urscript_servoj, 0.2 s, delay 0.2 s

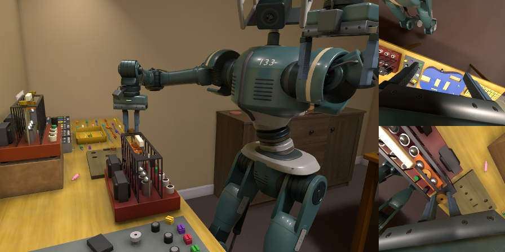R joints 71 58 -65 112 -96 102 -2, 421 -266 184, 0 0 -100, 80 -60 0, 25. L joints 23 126 11 123 -42 99 -148, 252 332 408, 0 0 -100, 0 100 0, 110. Torso joints 419. Base. Camera 767 612 437, -54 -80 -25, -83 56 2
servoj([1.2464, 1.0176, -1.1307, 1.9605, -1.6675, 1.7813, -0.0374]) # right
rq_move(198) # right
servoj([0.4016, 2.1952, 0.1877, 2.1403, -0.7325, 1.7203, -2.5749]) # left
rq_move(0) # left
set_torso([0.419])
set_base([0.000, 0.000, 0.0000])

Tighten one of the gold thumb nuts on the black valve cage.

servoj([1.2198, 1.0108, -1.0973, 1.9615, -1.6792, 1.7972, 0.8284]) # right
rq_move(255) # right
set_base([0.000, 0.000, -0.0004])
